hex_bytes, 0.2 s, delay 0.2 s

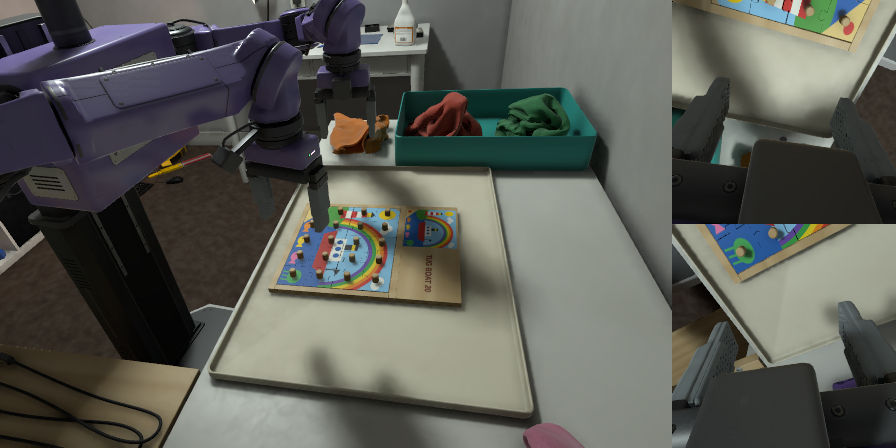R -97 349 515, 0 100 0, 89 0 -46, 85. L -10 349 801, 0 100 0, -99 0 12, 85. Base. Camera 534, -6 58 81, 100 10 0

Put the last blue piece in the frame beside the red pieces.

done
